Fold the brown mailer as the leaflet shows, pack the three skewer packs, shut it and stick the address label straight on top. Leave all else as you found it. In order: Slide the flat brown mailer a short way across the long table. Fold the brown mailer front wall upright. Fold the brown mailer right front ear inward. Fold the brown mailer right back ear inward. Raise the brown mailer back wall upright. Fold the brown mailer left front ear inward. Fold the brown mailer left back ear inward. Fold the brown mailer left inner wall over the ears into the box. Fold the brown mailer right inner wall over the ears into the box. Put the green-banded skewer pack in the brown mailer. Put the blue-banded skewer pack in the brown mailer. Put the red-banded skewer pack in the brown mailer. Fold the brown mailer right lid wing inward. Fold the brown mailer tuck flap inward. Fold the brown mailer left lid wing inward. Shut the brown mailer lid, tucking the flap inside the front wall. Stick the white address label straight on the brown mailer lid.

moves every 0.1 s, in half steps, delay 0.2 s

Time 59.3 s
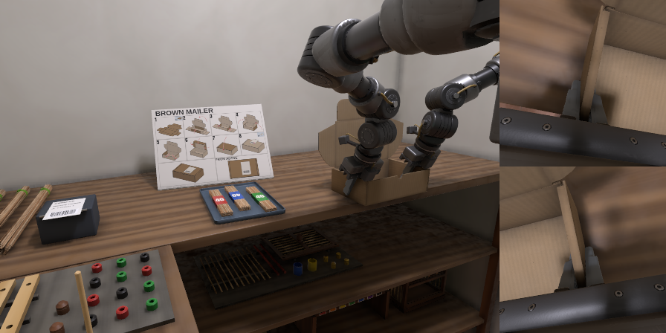C516 R625589506483589542593499538009e689496484 L570589481483589542592500538009e536493425

R418498485500514500500 L408500512502512499500
R420498486500514500500 L409500514500512500500
R423500487500514500500 L414498515500512500500
R424500488500514500500 L414498515500512500500
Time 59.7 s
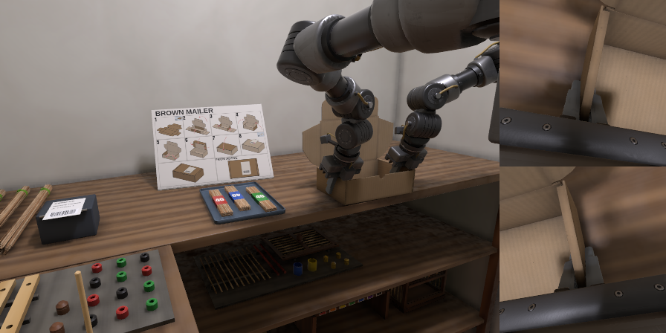C516 R610589503487589543595500530009e671498483 L553589483487589543595500530009e523491419

R423500487502512499500 L413500513500512500500
R420500486502512499500 L411500514500512500500
R426500485502512499536e412502468 L419500512500512500536
R453502490 L448502507
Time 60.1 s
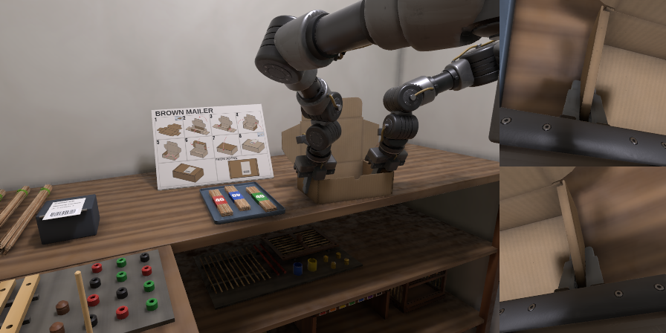C516 R597589501490589544598500522009e658499480 L539589486490589544598500522009e515490415

R482504497 L479502503
hold
hold
R503502501500500500500
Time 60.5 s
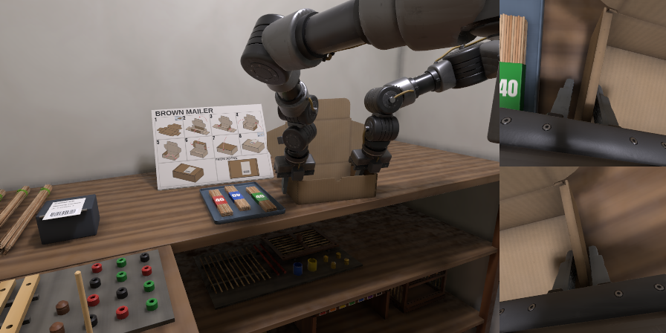C516 R586589499493589545599499516035e645500475 L527589488493589544599500516043e510490412

R500502500
hold
hold
hold
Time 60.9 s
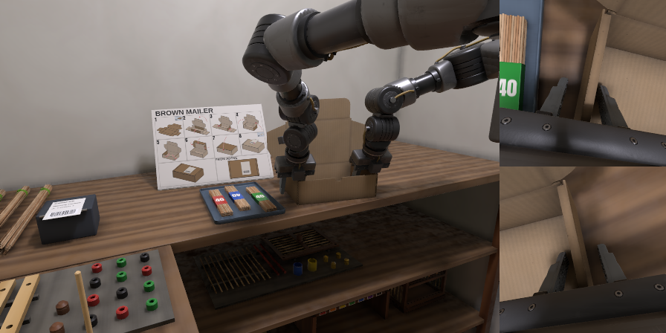C516 R587589499494589544599499516045e646500475 L527589488493589544599500517045e510490412

hold
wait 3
L501500497
L500500496
hold
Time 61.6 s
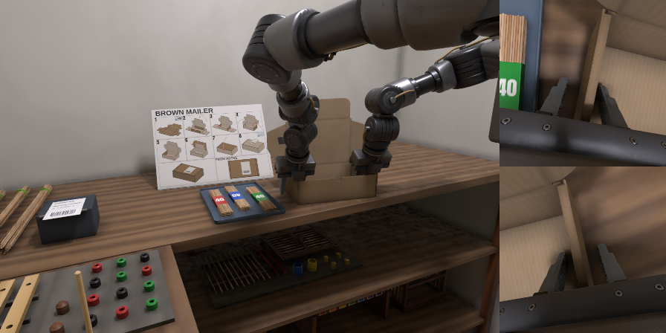C516 R587589499493589544599499516045e646500475 L527589488493589544599500517045e510490412

hold
hold
R500456500 L500458500
R500410500e504430514 L500418500e486436492
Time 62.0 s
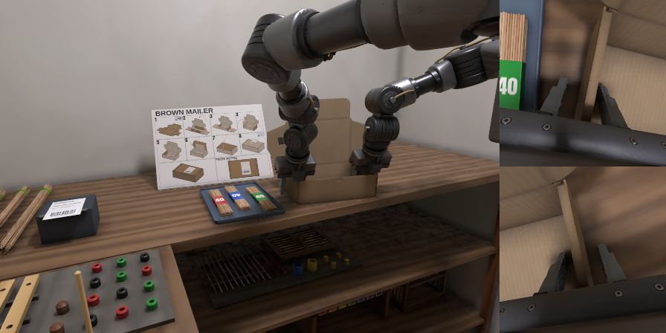C516 R587589499493589544599499516045e646500475 L527589487493589544599500517045e510490411

R507384500502502503500e505392516 L499394494e480420489
R520392498501508506500e512382514 L496402477e477424481
R525424499499528522500e535416517 L488434447490496499500
R526454501495548540500e558464520 L481470416479492496504
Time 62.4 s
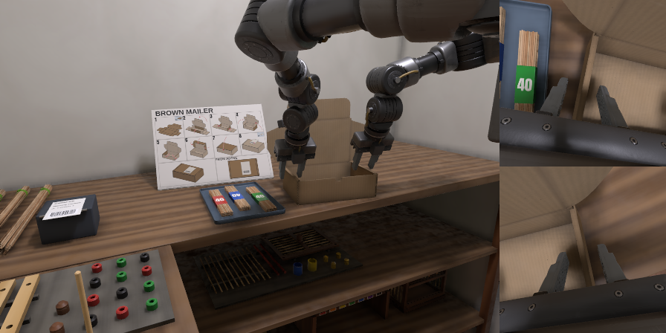C516 R588570499492589545599502514045e647482478 L527572486493589544599500517045e506477409

R528474500493558552500e577498525 L477500400474488494500
R532480500491562556500e586512524 L477516393473488493500
R535476501487562558500e593514525 L476516391475490493500
R538480499485560557534 L477520388475490493500
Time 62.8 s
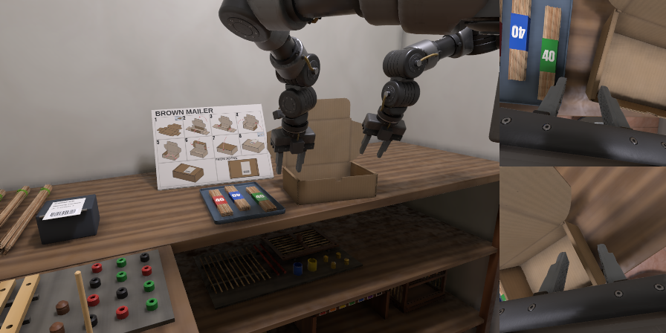C516 R594563499481586547592532478045e661479483 L523569468493595530597499523049e499470402

R542486497484558556500 L477522388475490493500
R538480499482558557500 L477514400476490495500
R538484499478556559500 L485512435485494497500
R538482499476556558500
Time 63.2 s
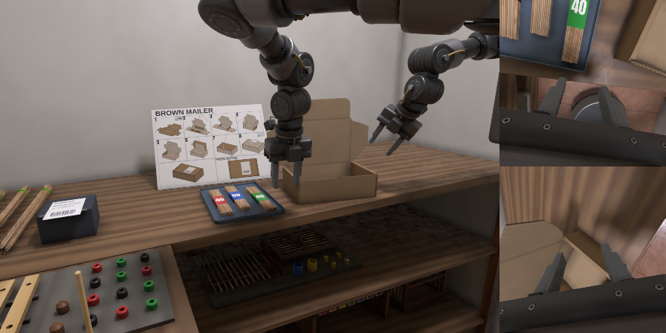C516 R601559499468582548562556445062e675482485 L519572448496599516596499529049e494470396

R541482499473554557500e600528489 L501500497497498499500
R541482499471552558500e607528485
R541482499470550559500
R540480498467548558500
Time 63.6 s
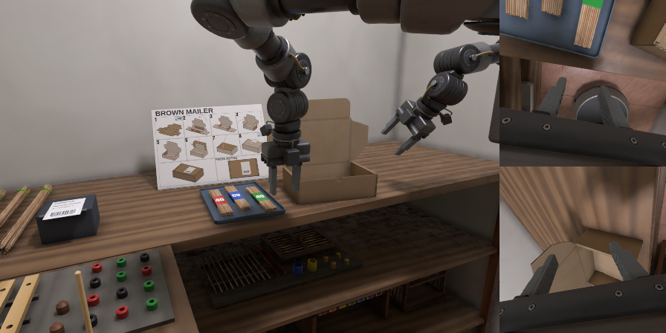C516 R609556499456575549512559420079e695488485 L518573443496599511595500532049e491471392

R540480498466546557500
R540482498464544558500
R540482498461544560500
R538480499463540556500e586518453
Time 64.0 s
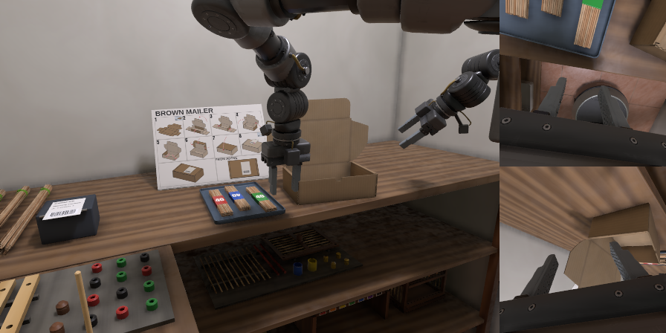C516 R617552498444566550463534413079e716495479 L518573443496599511595500532049e491471393

R525486499475524537500e555506468
R511494498e522500485
Re502500496
R497500499500500500500
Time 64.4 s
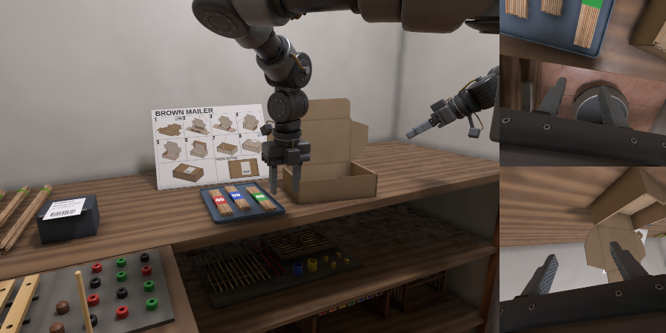C516 R623549498435558550439500421079e732499471 L518573443496599511595500532049e491471393

hold
hold
R500500500 B504500500
B515500499
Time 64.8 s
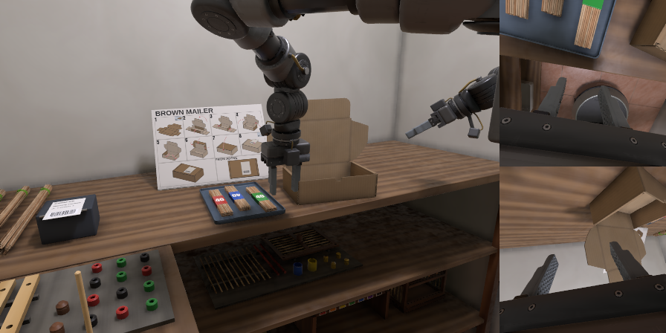C516 R623549498435557550439500421079e733499470 L518573443496599511595500532049e491471393

L498502501 B530500498
B544500496
B552500495
B555500495
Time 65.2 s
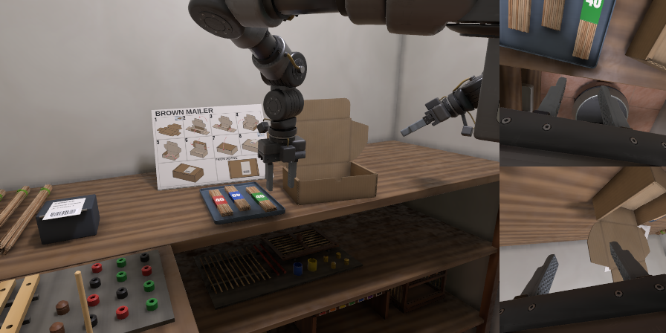C516 R620548505435557551438500421079e730499476 L515572450496599512595500531049e488471399

B552500496
B543500496
B530500497
B515500499
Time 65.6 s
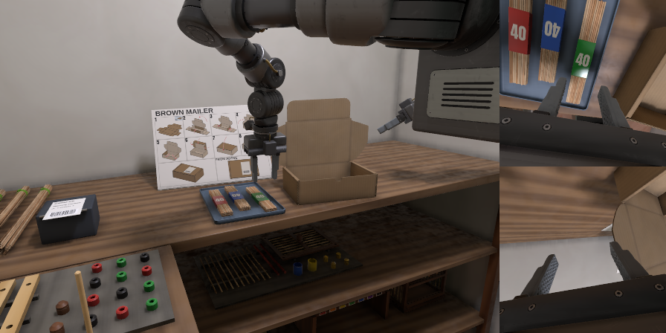C516 R611549530436558551437500422079e720499499 L505574476497599511595500530049e478471426

hold
hold
hold
hold
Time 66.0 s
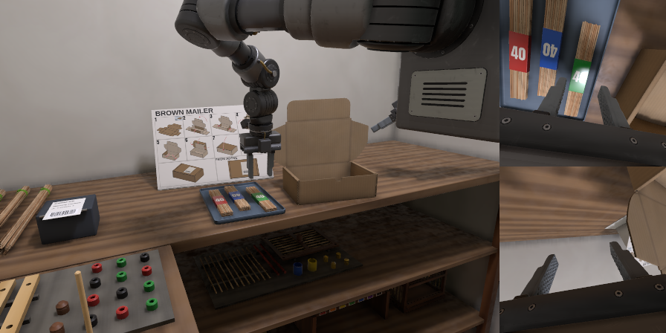C516 R610549533436558551437500422079e719499502 L504573479497599511595500530049e476471430

hold
L496536500500500500496
L493566495
L493582492
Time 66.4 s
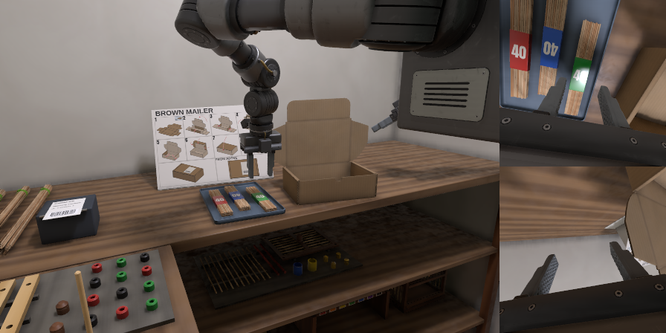C516 R610549533436558551437500422079e719499502 L504574479497599511595500530049e476471429

L495574499e501566502
L498558501e499556498
L500536500
L500516500
